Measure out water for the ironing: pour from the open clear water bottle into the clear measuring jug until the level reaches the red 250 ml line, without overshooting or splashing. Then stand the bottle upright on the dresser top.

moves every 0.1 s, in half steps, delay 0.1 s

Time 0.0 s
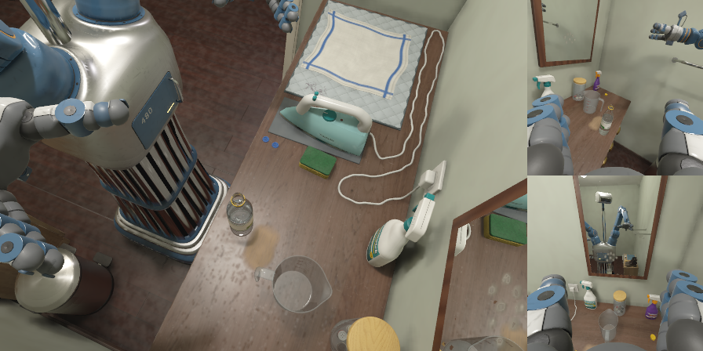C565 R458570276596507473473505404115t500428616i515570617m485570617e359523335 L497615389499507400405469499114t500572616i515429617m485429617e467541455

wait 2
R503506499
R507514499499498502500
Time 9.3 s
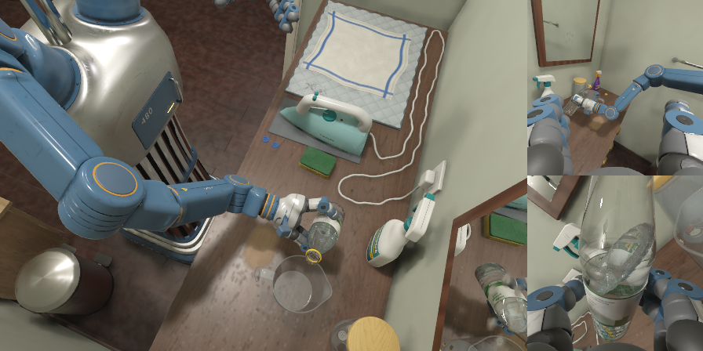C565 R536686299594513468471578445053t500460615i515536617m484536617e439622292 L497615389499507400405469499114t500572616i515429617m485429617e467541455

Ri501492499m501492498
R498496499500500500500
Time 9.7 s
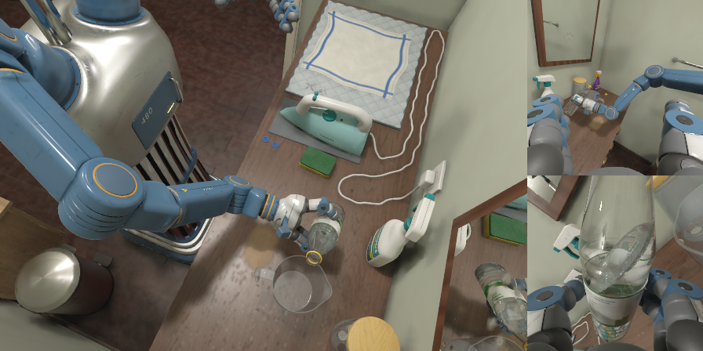C565 R536686299594513468471579446053t500460615i515536617m485536617e439622292 L498615389499507400405469499114t500572616i515429617m485429617e467541455

R502500505512500493500
R503500508515500492500
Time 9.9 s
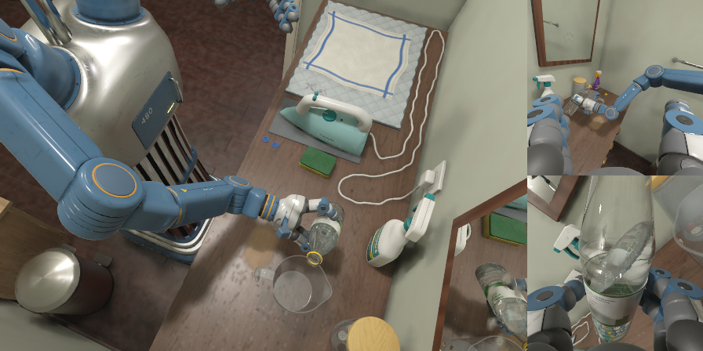C565 R536686299594512468472580447053t500460615i515536618m485536617e439623292 L497615389499507400405469499114t500572616i515429617m485429617e467541455

R503498508518500491500
R501498507520500490500
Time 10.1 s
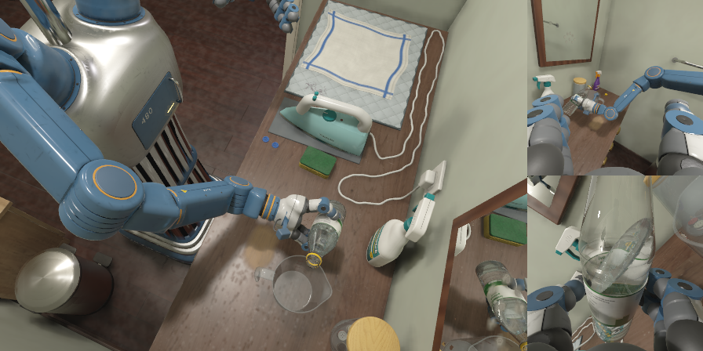C565 R537687300595511469475585453053t500460615i515536618m485536617e439625292 L498615389499507400405469499114t500572616i515429617m485429617e467541455

R501496507521500488500
R501494507521500488500
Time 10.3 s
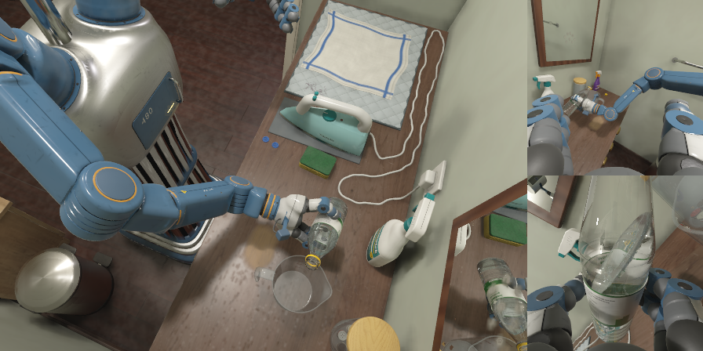C565 R537687301595510470478589460053t500460615i515536618m485536617e438627292 L497615389499507400405469499114t500572616i515429617m485429617e467541455

R502492505521500488500
R501490503520500490500
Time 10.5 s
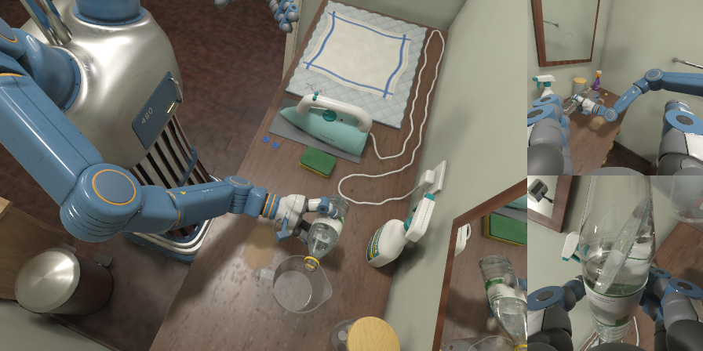C565 R538686302595508471482593467053t500460615i516536618m485536617e437628292 L497615389499507400405469499114t500572616i515429617m485429617e467541455

R499490502518500491500
R498490504516500490500
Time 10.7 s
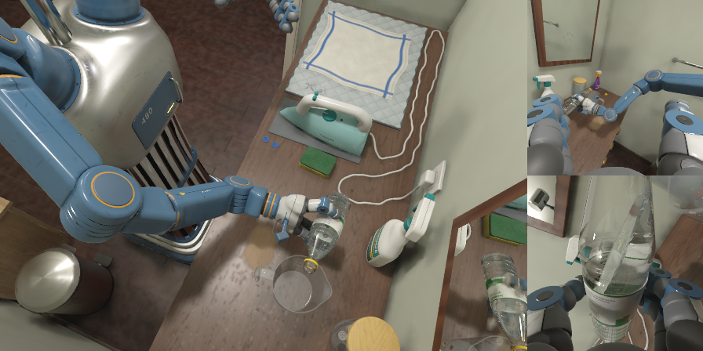C565 R538685302596506471486596474053t500460615i516536618m485536617e436629291 L498615389499507400405469499114t500572616i515429617m485429617e467541455

R499490502515500492500t500509498i500491498m500491498
R500490500512500493500
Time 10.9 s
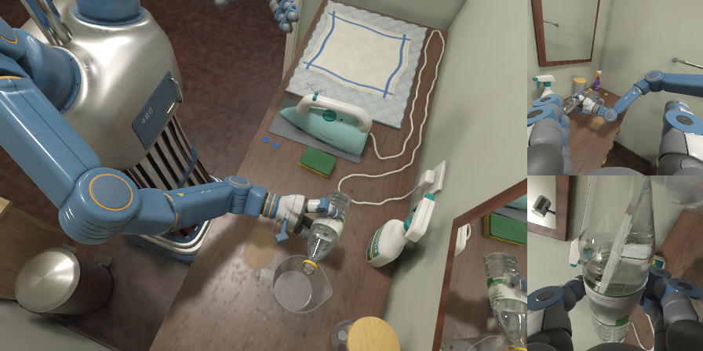C565 R538684302596505471489597480053t500460615i516536618m485536617e435630291 L497615389499507400405469499114t500572616i515429617m485429617e467541455

R499490502510500494500
R499492502509500495500
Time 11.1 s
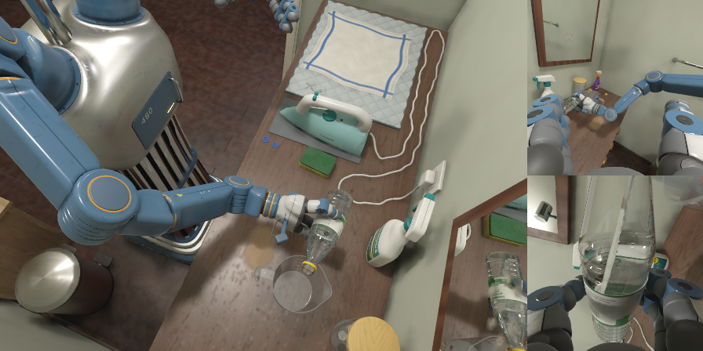C565 R538684302596503472492598484053t500461615i516536618m485536617e435630291 L497615389499507400405469499114t500572616i515429617m485429617e467541455

R499492502506500496500
R499494502504500497500
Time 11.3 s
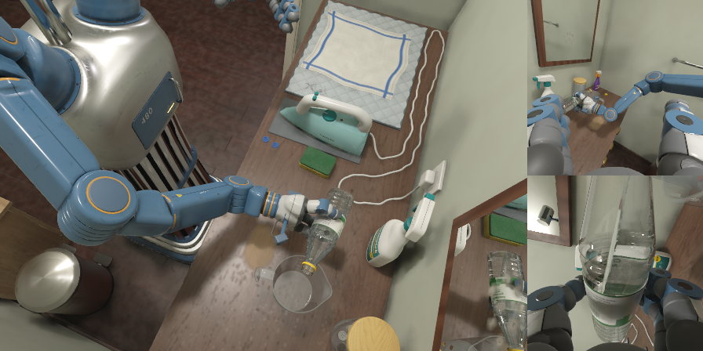C565 R538683302596503472493599488053t500461615i516536618m485536617e435630290 L497615389499507400405469499114t500572616i515429617m485429617e467541455

R499496502503500499500
R498496499503500499500
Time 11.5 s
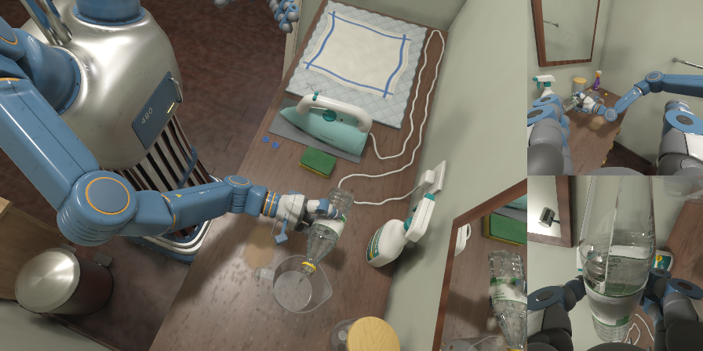C565 R538683302596502472494599489053t500461615i516536618m485536617e435630290 L497615389499507400405469499114t500572616i515429617m485429617e467541455

R498496499
R497496501503498499500
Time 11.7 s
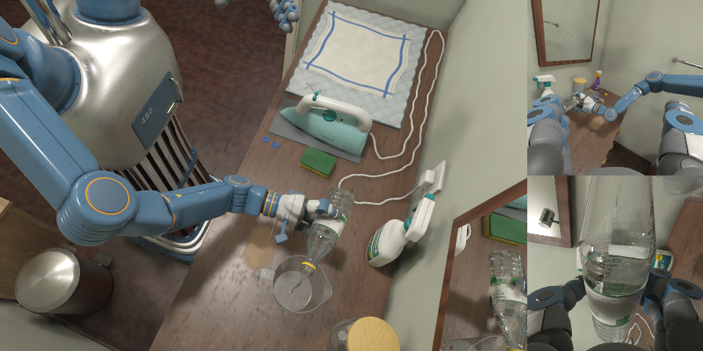C565 R538683302596503472494599490053t500461615i516536618m485536617e434630290 L498615389499507400405469499114t500572616i515429617m485429617e467541455

R499496502
R500496500501500498500
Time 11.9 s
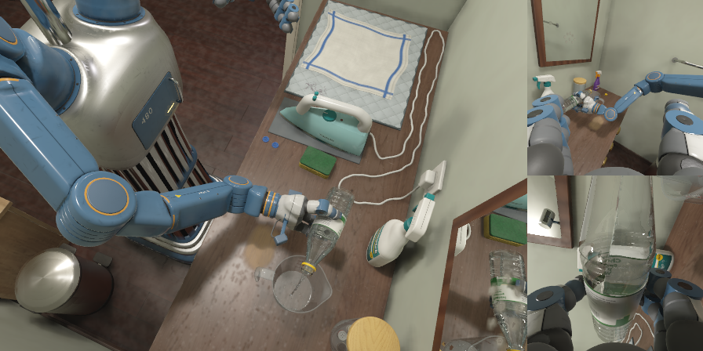C565 R538682302596503472495599491053t500461615i516536618m485536617e434630290 L497615389499507400405469499114t500572616i515429617m485429617e467541455

R500496500504502497500
hold
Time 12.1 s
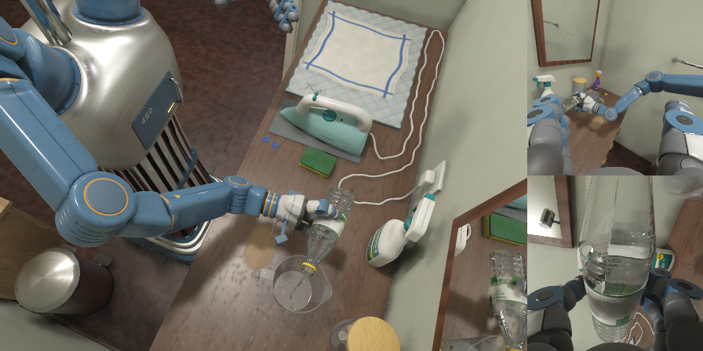C565 R538682302596502472495599491053t500461615i516536618m485536617e434630290 L497615389499507400405469499114t500572616i515429617m485429617e467541455

R498494499503500499500
hold
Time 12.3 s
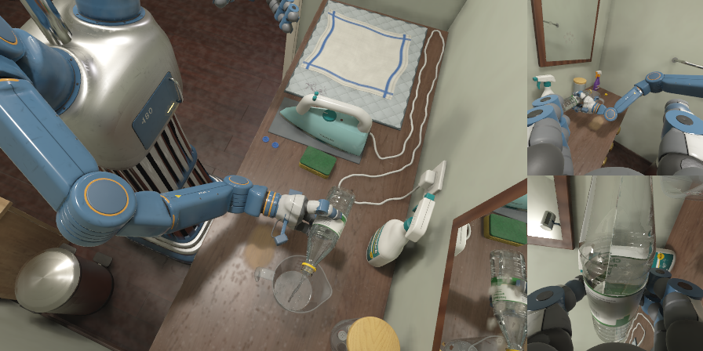C565 R538682302596502472496600492053t500461615i516536618m485536617e434630290 L498615389499507400405469499114t500572616i515429617m485429617e467541455

R497494501503500499500
R499496502504500497500
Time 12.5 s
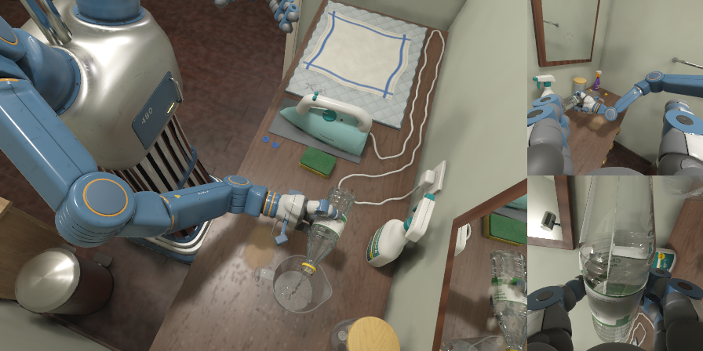C565 R538682302596502472496600493053t500461615i516536618m485536617e434630290 L497615389499507400405469499114t500572616i515429617m485429617e467541455

hold
hold
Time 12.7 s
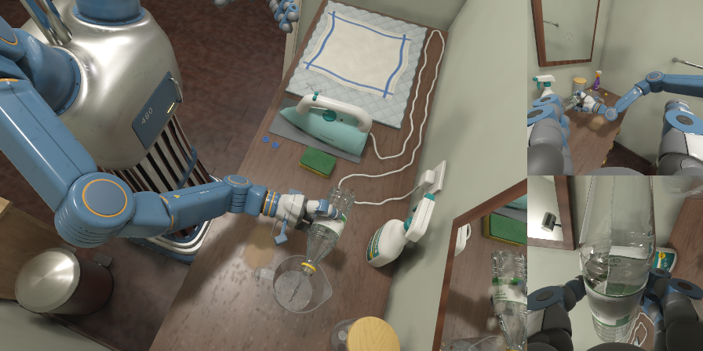C565 R538681302596501472497600495053t500461615i516536618m485536617e434631290 L497615389499507400405469499114t500572616i515429617m485429617e467541455

R498496499501500498500
hold
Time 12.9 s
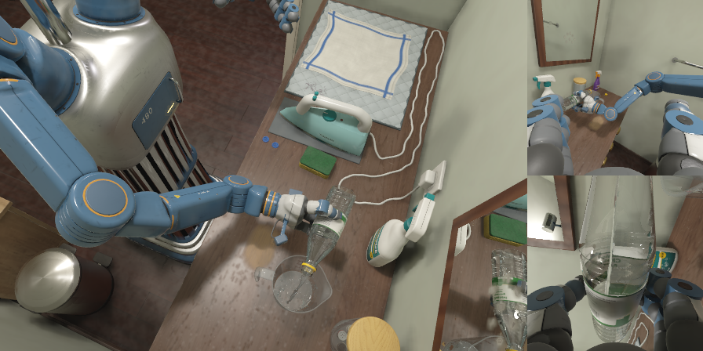C565 R538681302596501472497600495053t500461615i516536618m485536617e434631290 L497615389499507400405469499114t500572616i515429617m485429617e467541455

R498496499503500499500
hold
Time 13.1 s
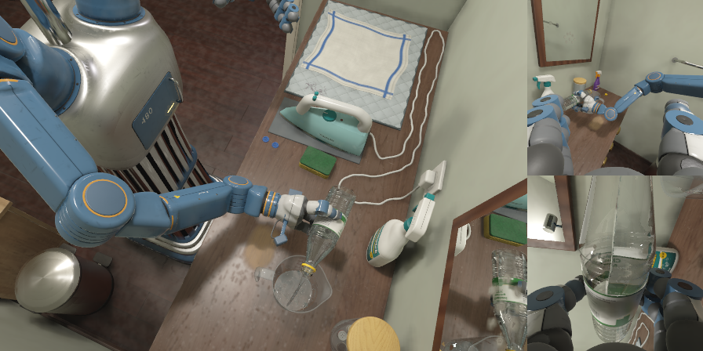C565 R538681302596501472498600495053t500461615i516536618m485536617e433631290 L497615389499507400405469499114t500572616i515429617m485429617e467541455

R499496502
R499496502
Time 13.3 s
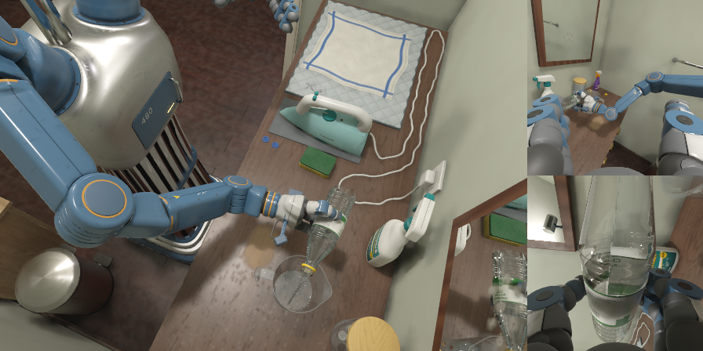C565 R538681302596501472498600496053t500461615i516536618m485536617e433631290 L497615389499507400405469499114t500572616i515429617m485429617e467541455

R499496502501500498500
R497496501503500499500
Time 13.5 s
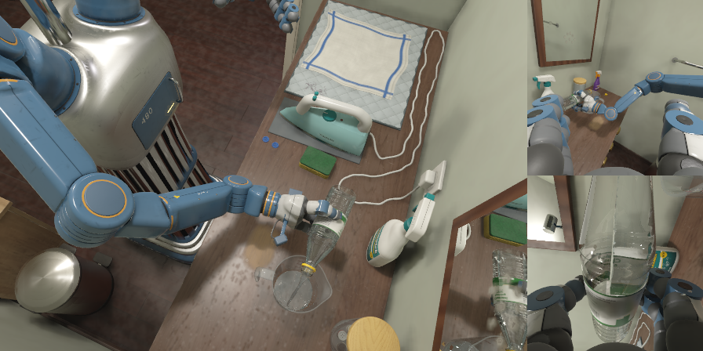C565 R538681302596501472498600496053t500461615i516536618m485536617e433631290 L497615389499507400405469499114t500572616i515429617m485429617e467541455

hold
hold
